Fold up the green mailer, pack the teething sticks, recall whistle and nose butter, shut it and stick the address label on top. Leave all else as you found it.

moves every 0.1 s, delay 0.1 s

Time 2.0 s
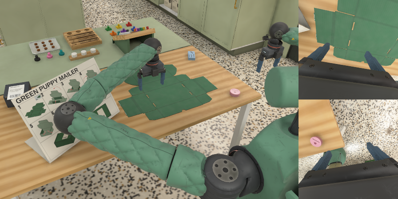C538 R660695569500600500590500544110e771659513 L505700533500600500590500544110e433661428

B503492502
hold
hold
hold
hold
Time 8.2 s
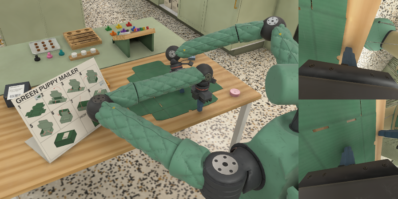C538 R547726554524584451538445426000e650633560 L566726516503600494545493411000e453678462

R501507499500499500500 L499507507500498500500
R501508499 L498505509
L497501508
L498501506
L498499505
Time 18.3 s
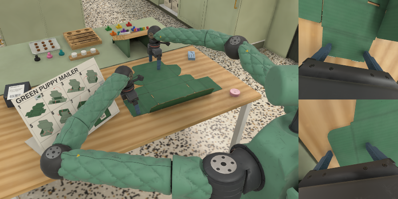C538 R509727628501600498544498410104e610655553 L482726522519598510546500411100e426684399

R501506498500500500496
hold
hold
R501506499501500500496
hold
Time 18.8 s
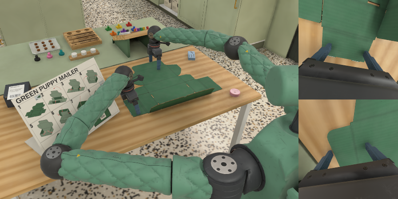C538 R509727627501600498544497410100e609656553 L482726522519598510546500411100e426684399

R501506499500500500496
hold
R501506500501500501496
hold
R501506499501500500496
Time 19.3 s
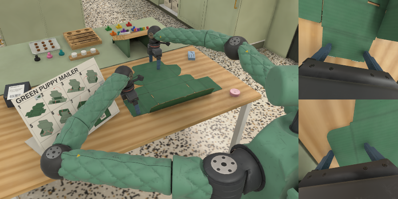C538 R509727627501600498544497410095e609656553 L482726522519598510546500411100e426684399

R501506499
R501506499501500500496
hold
hold
R502506499500500501496
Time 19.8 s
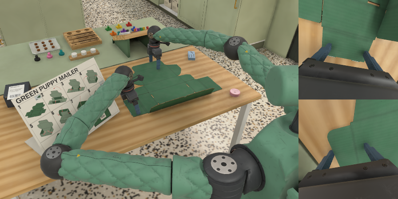C538 R509727627502600498544497410093e609656553 L482726522519598510546500411100e426684399

hold
hold
R502506498501500500500
R502506498501500500505
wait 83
R502504499504500502500
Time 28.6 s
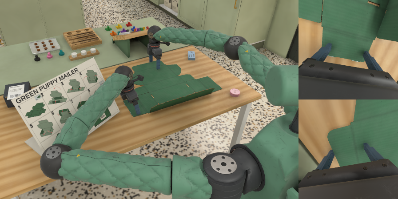C538 R509727627501600498544497410092e609656553 L482726522519598510546500411100e426684399

R502502498508500503500
R502501498511500505500
R502500498511500506500
R502499497513500506500
R502498497514500507500e518481502
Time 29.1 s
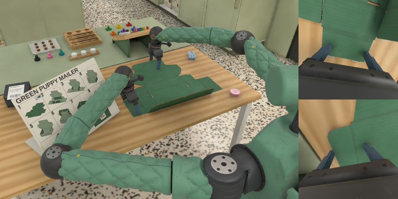C538 R509726627495599510544511411092e618648555 L482726522519598510546500411100e426684399

R502498496515499508505
R503498495514499507500
R503501497509500504505
R502503498503500502505
R501504500501500501505
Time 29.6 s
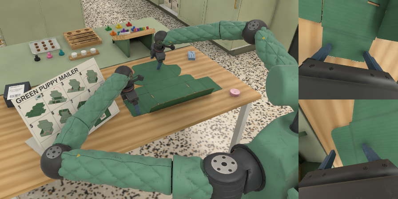C538 R509723626485594532542535416083e628635555 L482726522519598510546500411100e426684399

R500504501501500501505
hold
hold
R501503502
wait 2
R500500503498500498527
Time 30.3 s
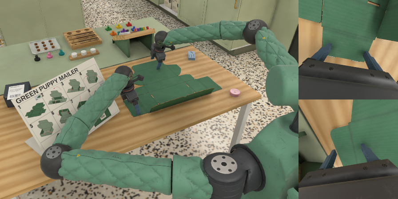C538 R509723625484594531541535416077e628636556 L482726522519598510546500411100e426684399

R499497504493500496500
R498499503490500495500
R500502501489500494500
R501504501488499494500
R500504500488500494500
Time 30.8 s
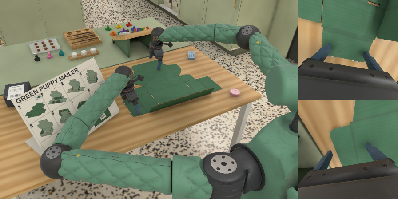C538 R509724627493599515544517412104e622643555 L482726522519598510546500411100e426684399

R501505501488500494500
R500505500490500495500
R502506500493500497500
R502507499
R502505499
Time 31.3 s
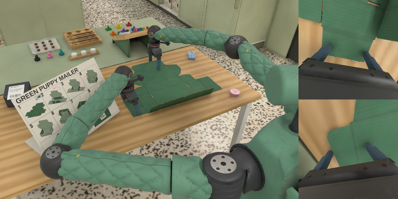C538 R508727628501600498545498411104e610655553 L482726522519598510546500411100e426684399

R501505498
hold
R501505498500500500495
hold
R501506498
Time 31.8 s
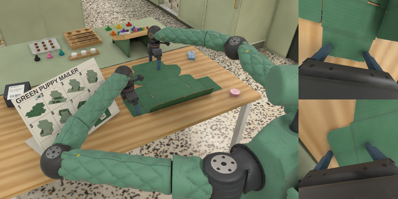C538 R509727627501600497545497411100e609655553 L482726522519598510546500411100e426684399

R501506499501500500495
hold
R500506500501500500495
hold
R501506499501500501495
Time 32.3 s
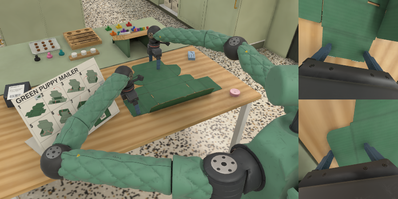C538 R508727627502600498545497411094e609656553 L482726522519598510546500411100e426684399

hold
hold
R501506498501500500495
hold
R501506498
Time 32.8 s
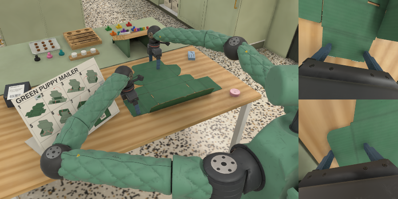C538 R508727628501600498545497411092e609656553 L482726522519598510546500411100e426684399

hold
R501506498500500500505
hold
R501506498501500501505
hold
R502506497501500500505
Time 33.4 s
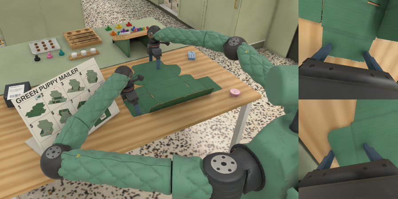C538 R508727628501600498545497411090e608656553 L482726522519598510546500411100e426684399

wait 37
R501506497501500501500
R501504498505500503500
R501502497509500505500
R502499497513500506500
R502498496515500507505e523479505
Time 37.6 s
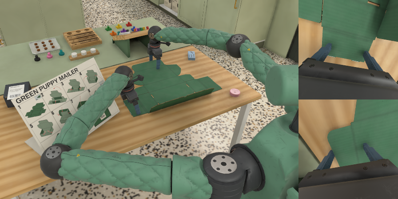C538 R508726628498600504544504411090e613652554 L482726522519598510546500411100e426684399

R502497496516499508500e522477503
R503498495515499508505
R503498494516499508505e521486503
R503498493515499508505e520493505
R502501494509498505505e512502504
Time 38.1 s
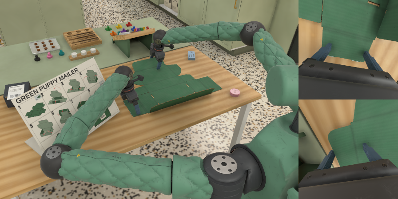C538 R509723627486594531541534415087e627637556 L482726522519598510546500411100e426684399

R501504496502498502505
R501505497500498500505
hold
R501506496500499500505
hold
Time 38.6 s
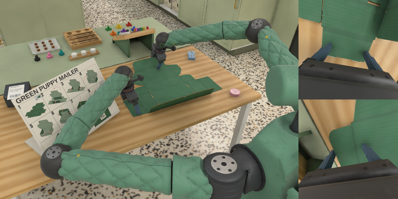C538 R509721626481590538540543419083e632635556 L482726522519598510546500411100e426684399

R501506496499499499505
hold
R501505495499499500505
hold
R502501492495499498500
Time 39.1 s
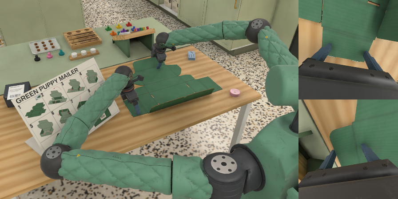C538 R510722627481590539540544419078e632635556 L482726522519598510546500411100e426684399

R504497488491499495500
R504493486488499494500
R504492485487499494500
R505492483485499493500
R506492481483499492500
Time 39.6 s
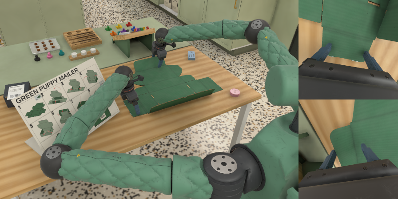C538 R511718624487595527541530414078e631636557 L482726521519598509545500411100e426684399

R507495480482499491500
R508498481482499492500
R508498482486499493500
R508500484492499496500
R506501489496500498500
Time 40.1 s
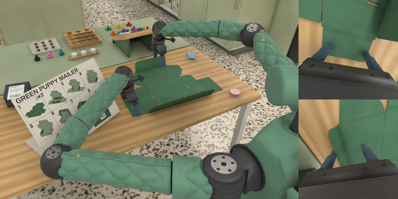C538 R514714615500600500544500410076e626640556 L482726521519598510545500411100e426684399

R504500495498500499500
hold
hold
R499501504499500500490
R497501510
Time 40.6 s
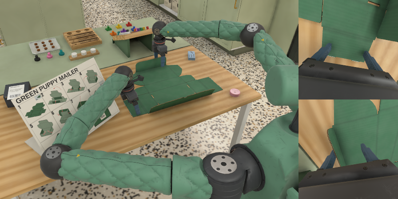C538 R516715613501600497544497410076e627640557 L482726521519598509545500411100e426684399

R496501514500501500460
R496500514500501500460
R496500514500501499460
R496500512500501499474
R498500507
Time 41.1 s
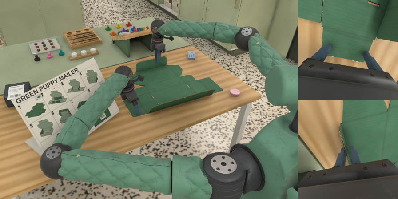C538 R513715620502600496543496410006e620645555 L482726521519598509545500411100e426684399

R501496502
R503480499501500501500
R504463497502500501500e496485494
R505451492503500501500
R507450488503500501500
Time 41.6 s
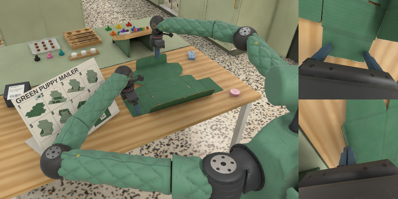C538 R512708621501600496543496410002e619642554 L482726521519598509545500411100e426684399

R509451485503500501500
R511456482502500501500
R512458478503499501500
R514459474504499502500e521472495
R516462471505500502500e524470493
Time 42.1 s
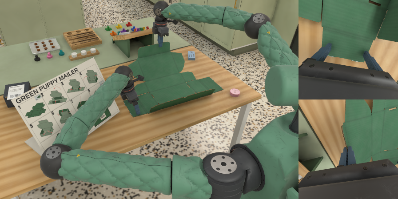C538 R516684613499600502543502410002e630625552 L482726521519598509545500411100e426684399

R517465468505500502500
R518468465506500502500
R519472463506500502500
R521475460506500502500
R522479459505499502500e528477489
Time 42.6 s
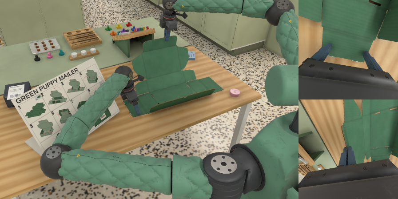C538 R525667595494599513542514411002e649608547 L482726521519598509545500411100e426684399

R522483457505499502500
R522487456505500502500
R523491455505500502500
R523495454505500502500e524484488
R523501455505500502500e521485488
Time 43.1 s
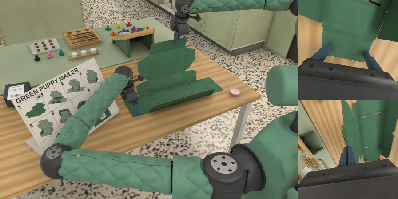C538 R536659572488596524541526413002e668595541 L482726521519598509545500411100e426684399

R523504454506500502500e520486488
R522509456505500502500e516490490
R522512456505499501500e514490490
R522517458505499501500e510492491
R521521459505500502500e507492492
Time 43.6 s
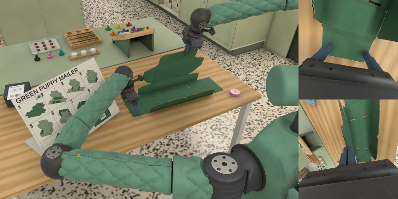C538 R547663549483592534540538417002e681586533 L482726521519598509545500411100e426684399

R521525461505500502500e503493493
R520528462505500501500e498493494
R518531465505500501500e492496496
R517535466506500501500e487496497
R516538470506500501500e480497500
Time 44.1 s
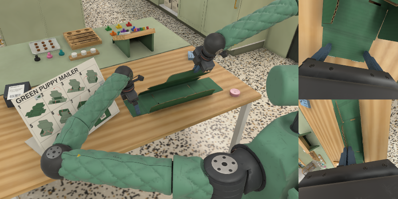C538 R557677529478587544537549421002e684582528 L482726521519598510545500411100e426684399

R514537474505500501500e476499503
R510525484e482501504
R505507495
R501492504496500496500
R497482511493500495500
